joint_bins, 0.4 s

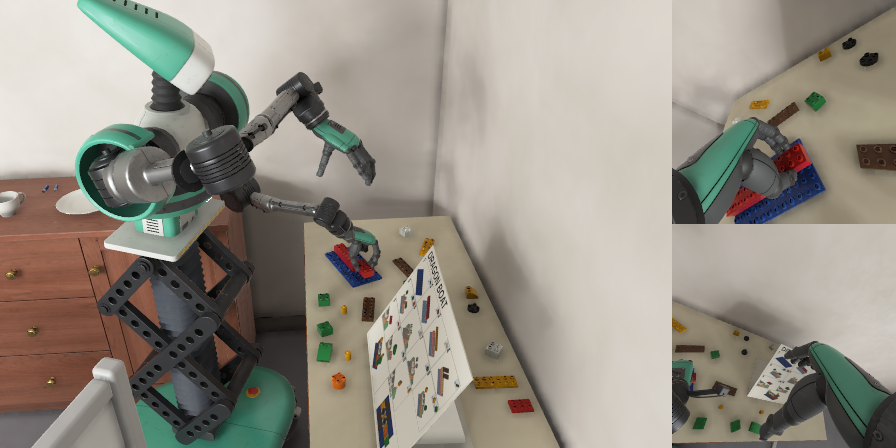R joints 114 22 -88 111 -106 92 -91, 429 40 1136, 0 0 -100, 100 0 0, 96, tips 15 -12 123, 21 106 124, 4 106 125, -13 107 122, -28 104 102. L joints 1 15 -20 110 -20 -84 62, 437 221 766, 0 1 -100, -77 -64 -1, 26, tips 15 -26 124, 23 -67 125, 7 -67 125, -10 -43 56, -22 -42 51. Torso joints 290. Base. Camera 719 -1123 1700, -23 84 -50, 97 25 -2

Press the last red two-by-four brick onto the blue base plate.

128 128 128 128 128 128 128 255 128 128 128 128 128 128 128 128 128 128 128 128 128 128 128 128 127 127 125 126 129 130 28 128 128 128 128 128 128 128 128 128 128 128 128 128 128 128 128 128 128 128
